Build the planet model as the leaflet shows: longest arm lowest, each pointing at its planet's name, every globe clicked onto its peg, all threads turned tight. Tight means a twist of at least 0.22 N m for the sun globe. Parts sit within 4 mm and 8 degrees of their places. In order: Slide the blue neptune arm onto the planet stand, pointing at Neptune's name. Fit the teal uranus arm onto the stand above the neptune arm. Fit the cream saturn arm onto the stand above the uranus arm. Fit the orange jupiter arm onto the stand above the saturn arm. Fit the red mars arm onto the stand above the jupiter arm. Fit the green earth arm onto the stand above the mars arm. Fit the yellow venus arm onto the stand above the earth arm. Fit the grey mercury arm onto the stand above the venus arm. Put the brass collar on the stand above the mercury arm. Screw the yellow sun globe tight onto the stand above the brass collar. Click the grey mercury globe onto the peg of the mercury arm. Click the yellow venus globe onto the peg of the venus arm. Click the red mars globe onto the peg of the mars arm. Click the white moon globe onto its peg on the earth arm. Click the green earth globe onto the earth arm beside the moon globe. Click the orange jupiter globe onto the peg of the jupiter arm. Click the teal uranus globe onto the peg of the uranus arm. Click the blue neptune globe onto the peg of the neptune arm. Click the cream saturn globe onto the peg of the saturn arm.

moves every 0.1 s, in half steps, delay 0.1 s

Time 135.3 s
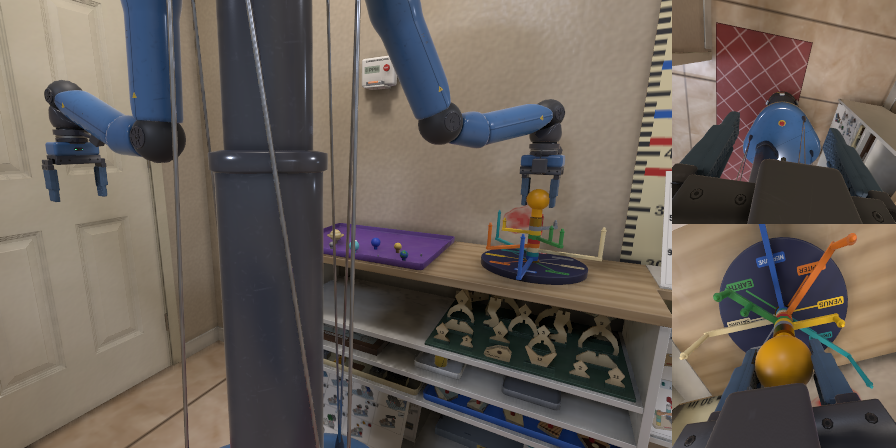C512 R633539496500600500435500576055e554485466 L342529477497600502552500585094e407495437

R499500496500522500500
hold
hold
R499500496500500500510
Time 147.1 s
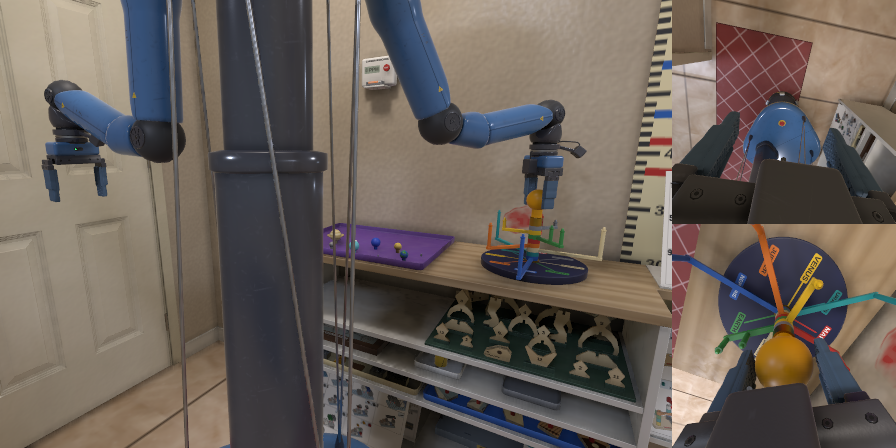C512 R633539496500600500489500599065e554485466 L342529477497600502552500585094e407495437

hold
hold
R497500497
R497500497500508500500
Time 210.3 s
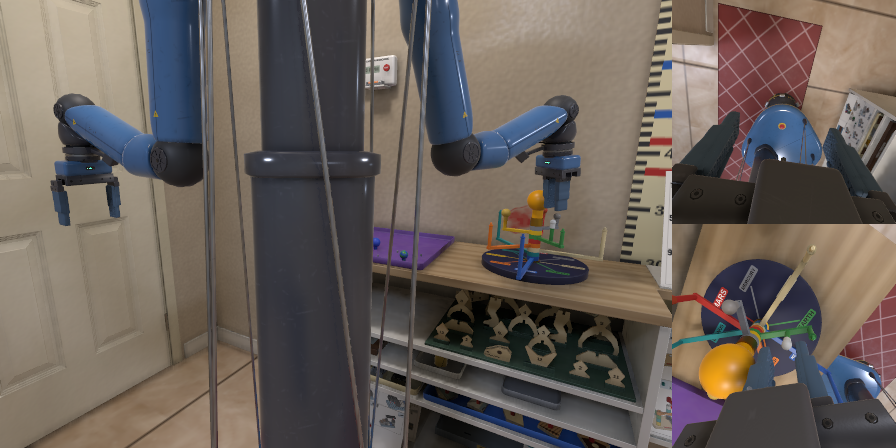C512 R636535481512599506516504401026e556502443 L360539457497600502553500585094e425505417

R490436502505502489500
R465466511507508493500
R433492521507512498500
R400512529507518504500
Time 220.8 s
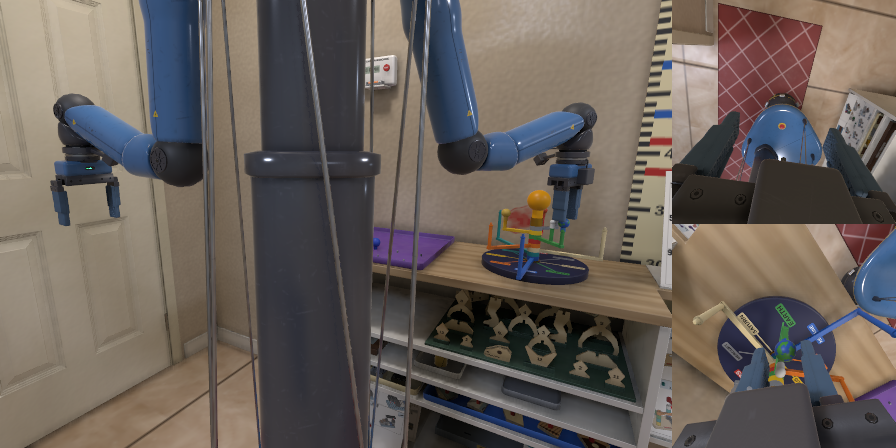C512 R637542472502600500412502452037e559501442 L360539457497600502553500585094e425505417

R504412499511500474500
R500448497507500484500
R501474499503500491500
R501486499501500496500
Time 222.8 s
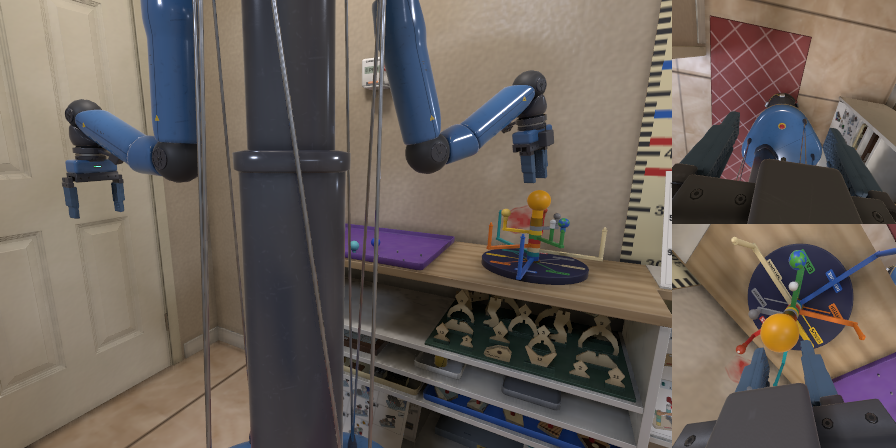C512 R629522494521597507415522453037e547502463 L351539479497600501553500585094e416505438

hold
hold
hold
hold
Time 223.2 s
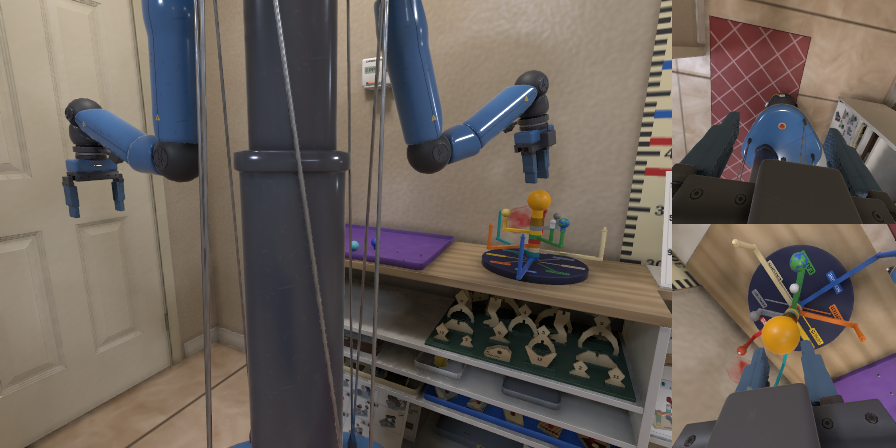C512 R630522493521597508415522453037e547502462 L351539478497600502553500585094e416505438

hold
hold
hold
R482500502500500500525 L499502496
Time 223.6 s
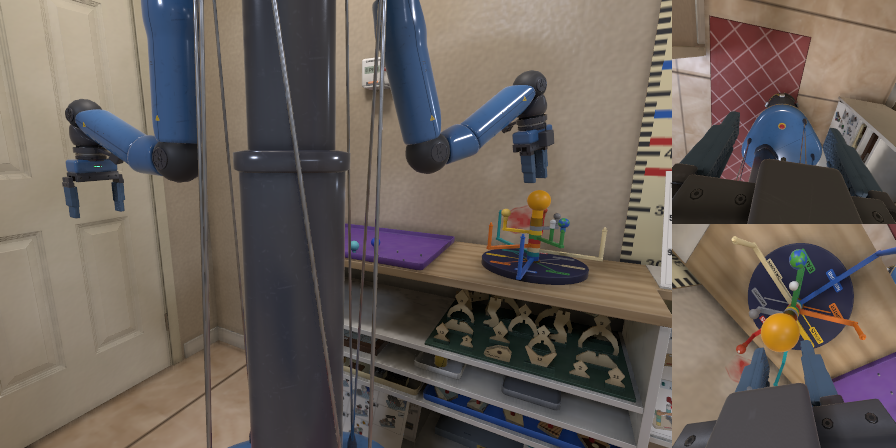C512 R629522494521597508415522453037e547502462 L351539479497600502553500585094e416505438

R461498512501498499500
R431500523501496496500
R404500533501496496500
R388500539501494496500
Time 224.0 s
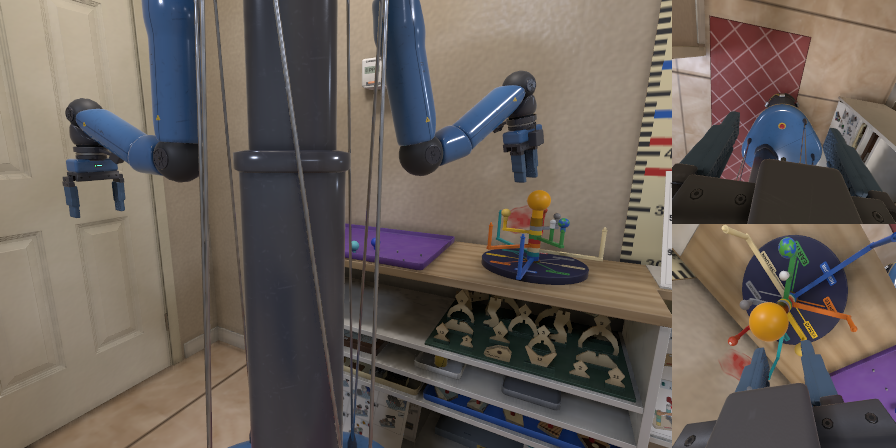C512 R621521497523597508416524452041e540503461 L351539478497600502553500585094e416505438

R381502543503494497500
R378502543504494499500
R378502543504492501500
R378504546506492503500
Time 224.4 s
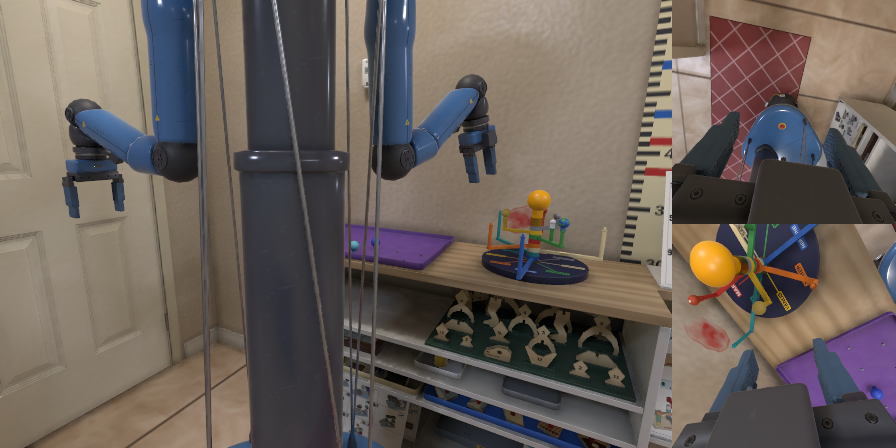C512 R593521508525596511419527448062e521505452 L351539478497600502553500585094e416505438

R376504548507492504500
R374502548509492505500
R374502548509492508500
R372504549509492511500
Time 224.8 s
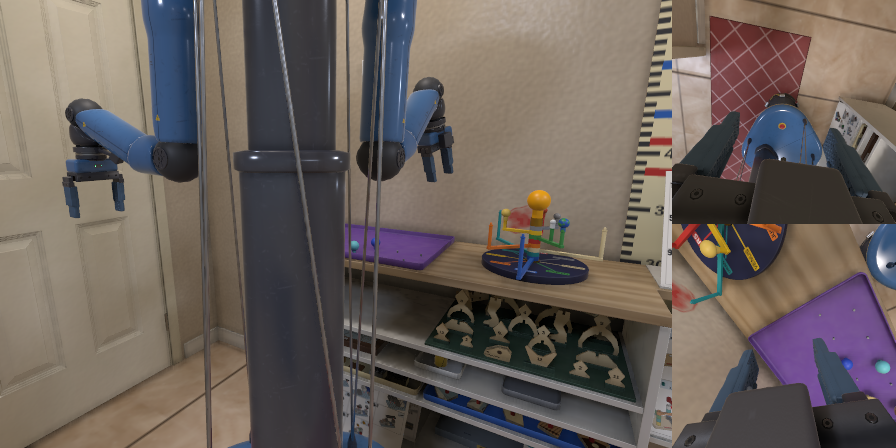C512 R566521519522596517422528445062e518505443 L351539478497600502553500585094e416505438

R371504548509490514500
R371508548507490515500
R371514548503492517500
R374532545495492517500
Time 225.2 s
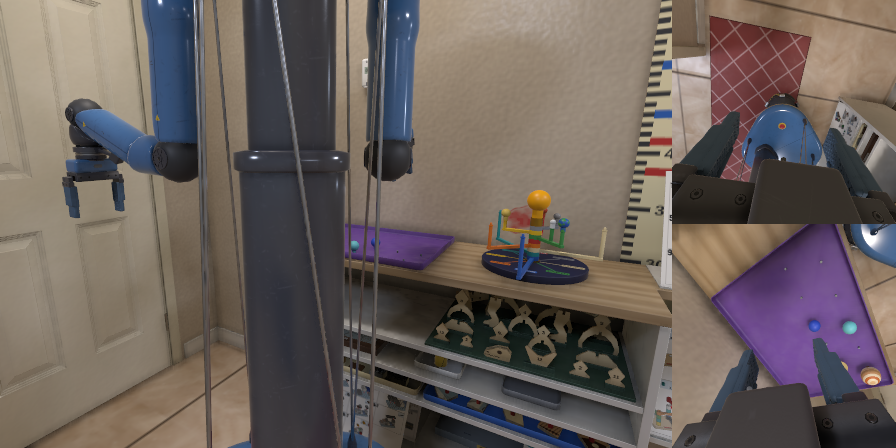C512 R542522528513596523423525441062e522505442 L351539478497600502553500585094e416505438

R381550541490492516500
R386562538488494513500
R390570536487494510500
R393572536489494509500
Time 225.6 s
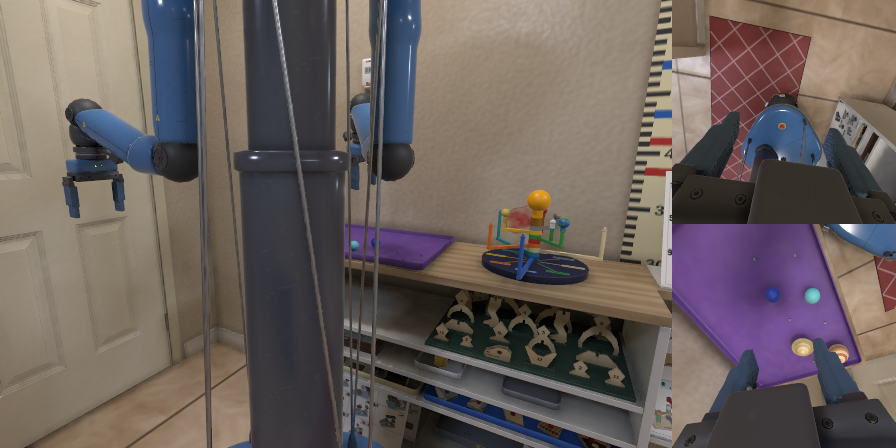C512 R517532537502598517424513436062e524505452 L351539478497600502553500585094e416505438

R395574535489494506500
R397574535489494503500
R397574535490496502500
R406574532490496499500
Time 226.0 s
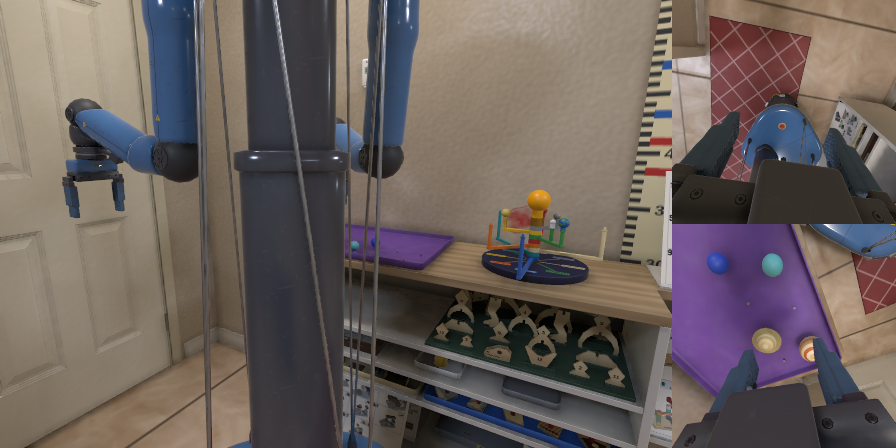C512 R495548545499600508427505432062e519505464 L351539478497600502553500585094e416505438

R421570527490496499500
R451550517493498499500
R477528506
R490514502499500501500 L499502496
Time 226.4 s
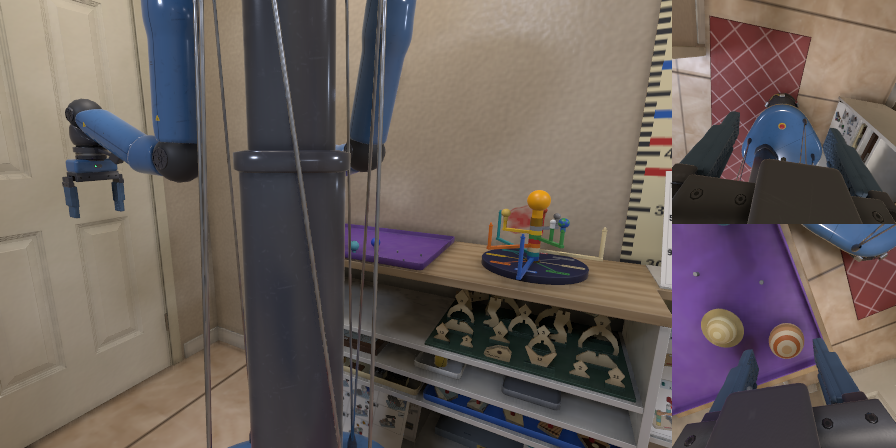C512 R478562551500600501429501430062e511502476 L351539478497600502553500585094e416505438

R494508500
hold
hold
L496504499
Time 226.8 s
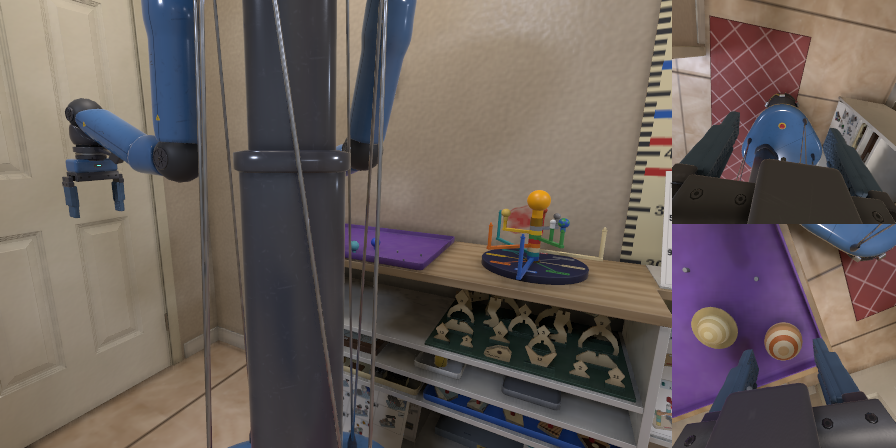C512 R477564551500600500429500430062e511501478 L351539478497600502553500585094e416505438

hold
R497504497
R499518499
R497532500
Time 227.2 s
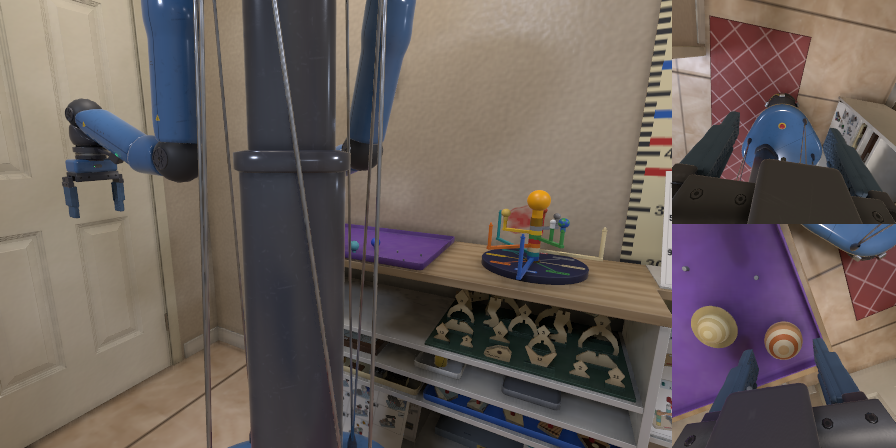C512 R477564552500600500429500430062e511501478 L351539478497600502553500585094e416505438

R497544500
R497548500
R499536499
R500518497
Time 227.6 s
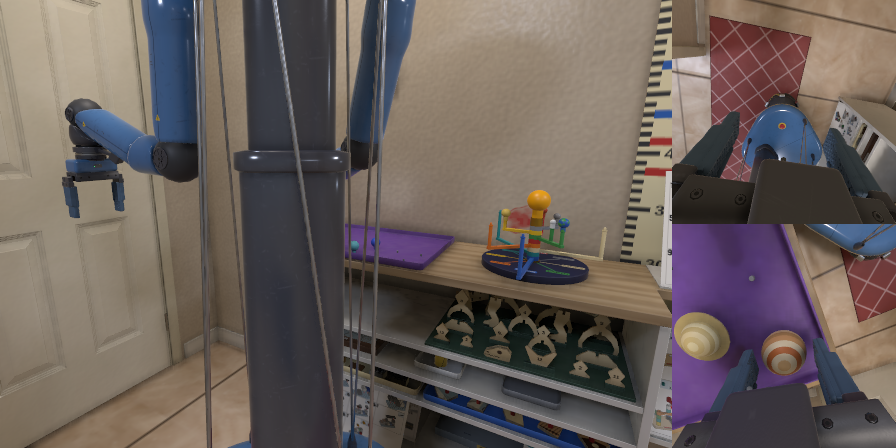C512 R477574552500600500429500430062e510501480 L351539478497600502553500585094e416505438

R499506496
R499502496
hold
hold
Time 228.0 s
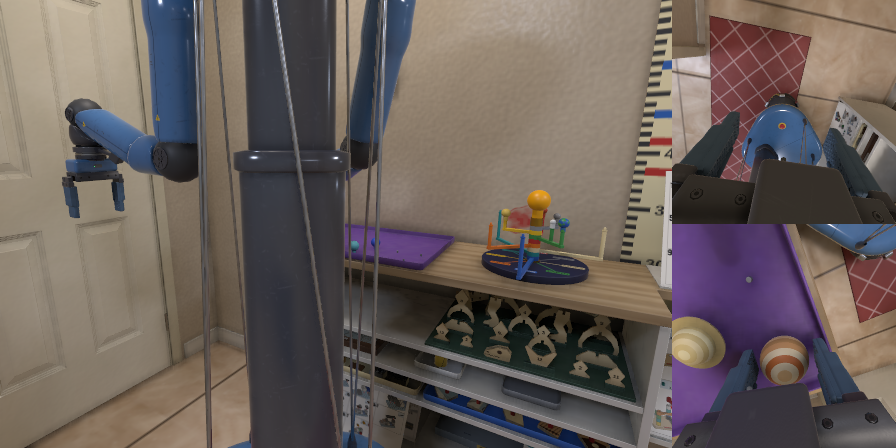C512 R477576552500600500429500430062e510501479 L351539478497600502553500585094e416505438

R499500499501500499460
R499500499501500499460
R497500497500500500460
hold
R497500497500500500460
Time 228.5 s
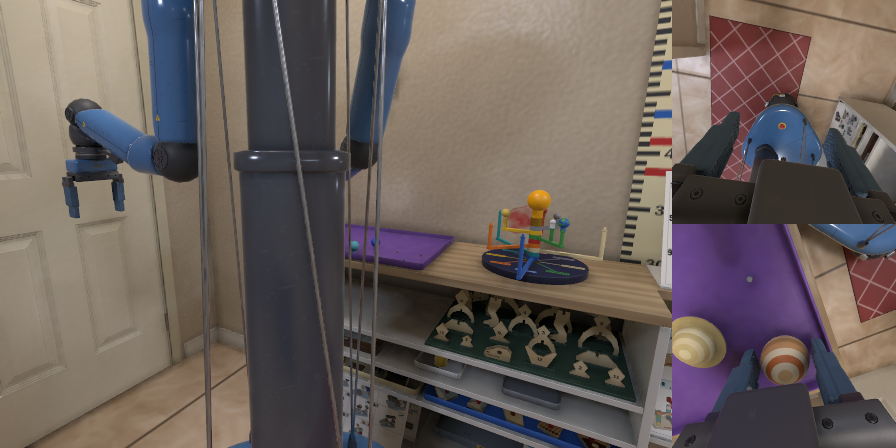C512 R477575552500600500429500430051e510501479 L351539478497600502553500585094e416505438

R499500499500500500490
R499500499500500500490
R499500499500500500490
hold
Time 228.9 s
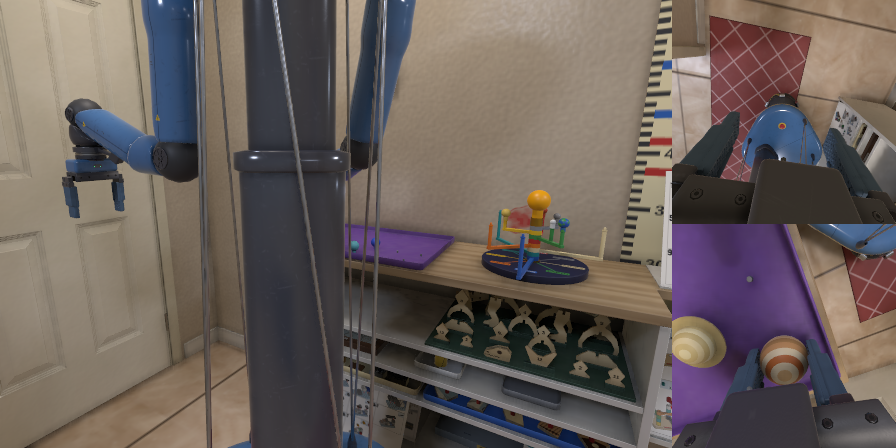C512 R477575552500600500429500430048e510501479 L351539478497600502553500585094e416505438

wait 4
R497496497 L497498497
R497482497e503478511 L497484497e508482494
R497468497e502460513 L497470497e508464494
R497460497e503454514 L497464497e508456494
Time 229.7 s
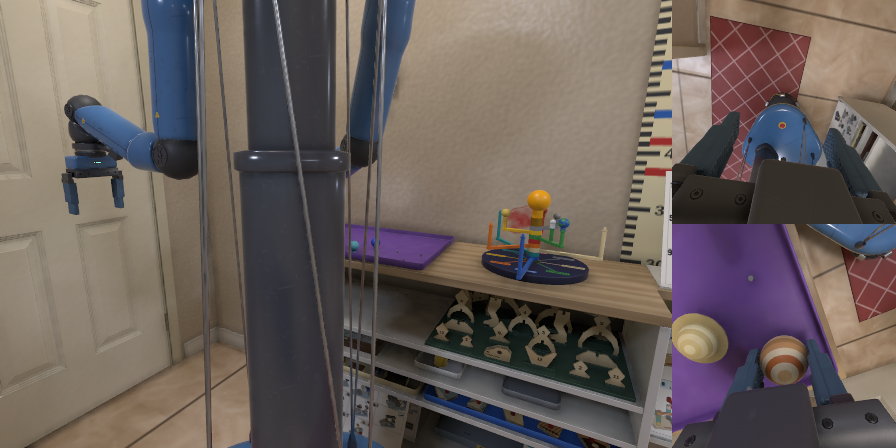C512 R477572552500600500429500430048e510499479 L351535478497600502553500585094e416504438

R499464496e504456513 L497466497e508460494
R500474497e504468513 L497476497e508470494
hold
L497502500
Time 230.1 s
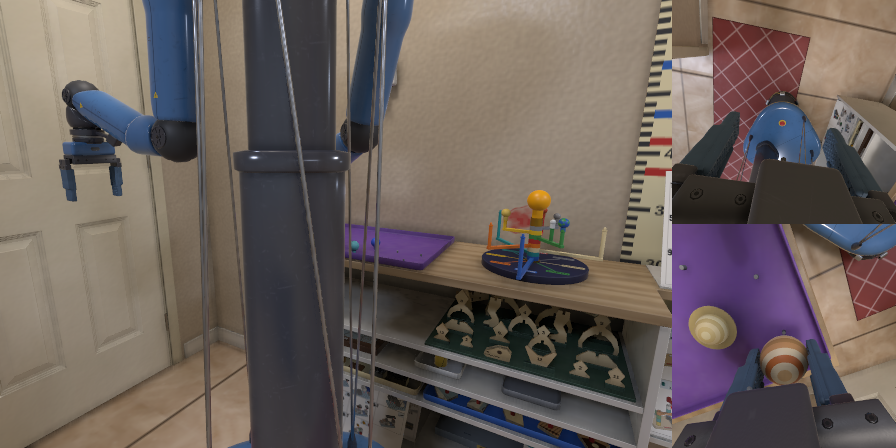C512 R477566552500600500429500430048e510490479 L351529478497600502553500585094e416495438

hold
L496502499
hold
R503498494
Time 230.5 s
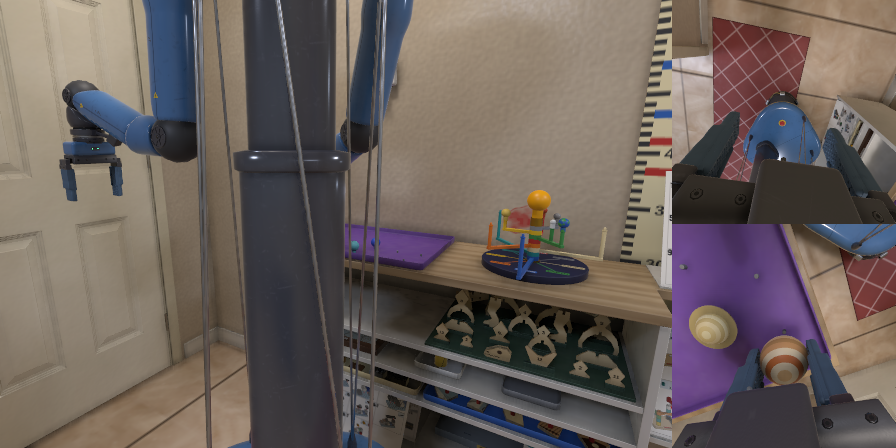C512 R477566552500600500429500430048e510491479 L351529478497600502553500585094e416495438

R520494491
R545490488499504499500
R579482481499508499500
R608478474501510499500
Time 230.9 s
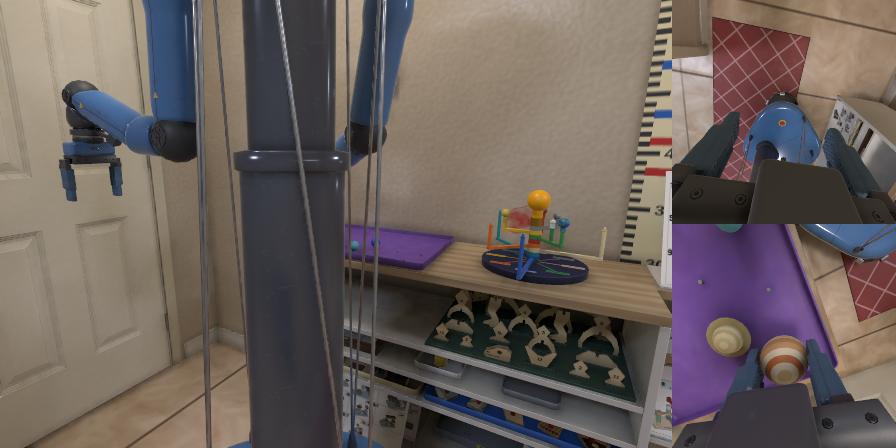C512 R485564551500600500427500432048e513492477 L351529478497600502553500585094e416495438

R621474466501512499500
R624472461499512499500
R624472458499512499500
R622472454500512497500
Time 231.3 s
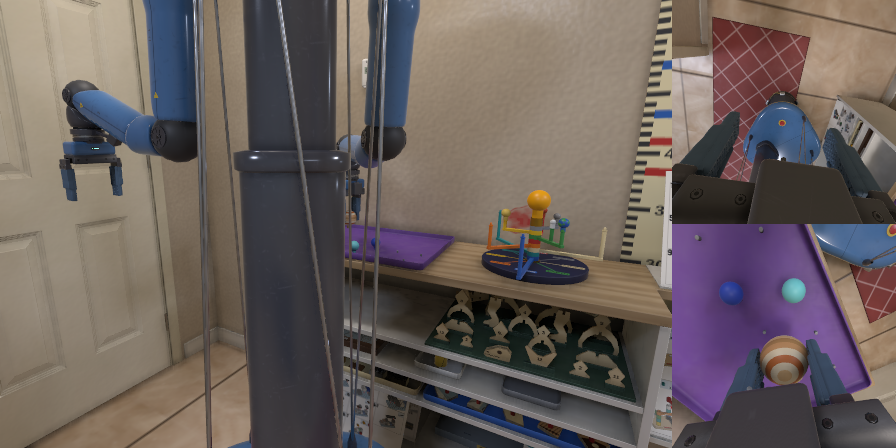C512 R512557543499600500421499438048e521495463 L351529478497600502553500585094e416495438

R619474451500512497500
R619474448500512497500
R619472442500512497500
R618472438500512497500
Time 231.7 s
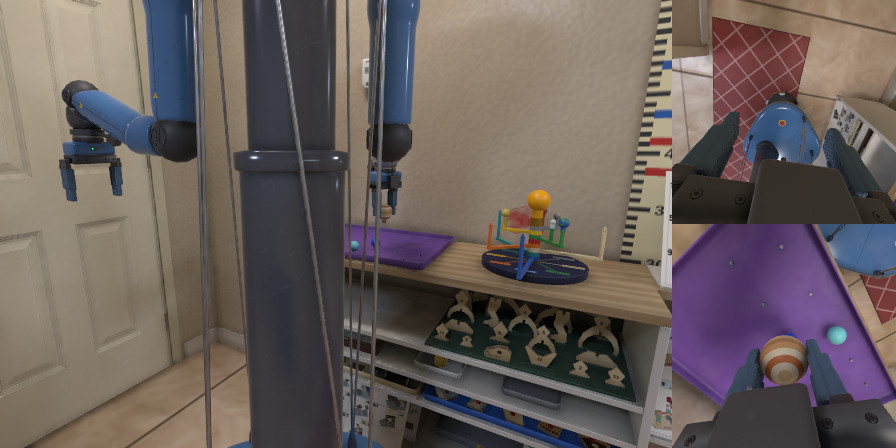C512 R539551533500600500416500446048e523495452 L351529478497600502553500585094e416495438

R615472435499512499500
R612472433499512499500
R610472428500512497500
R609474424499512496500
